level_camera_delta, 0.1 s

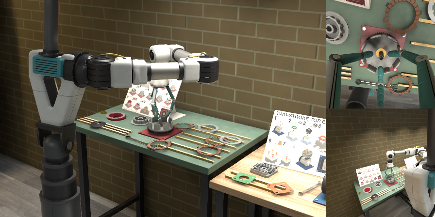R -18 742 2067, 1 100 2, 51 1 -86, 41, tips 0 -27 199, 23 13 200, -23 13 199. Camera 827, 0 32 95, 100 1 0

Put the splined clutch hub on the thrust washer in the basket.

R487484519515500494528t500484500i515508500m486508500
